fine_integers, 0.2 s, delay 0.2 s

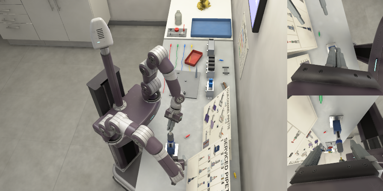R 418 -56 226, -48 58 -66, -77 -64 -1, 94. L 298 65 287, 5 -46 -89, -100 -10 0, 6. Base. Camera 866 -647 1707, -47 44 -76, 76 64 -10
41769,-5566,22561,-23369,10845,10519,9400,29835,6455,28735,20593,-18675,5006,647,0,0,0

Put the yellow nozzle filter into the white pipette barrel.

41767,-5565,22564,-23379,10852,10509,9400,29955,5841,28583,20589,-18706,5110,699,-16,-4,-1
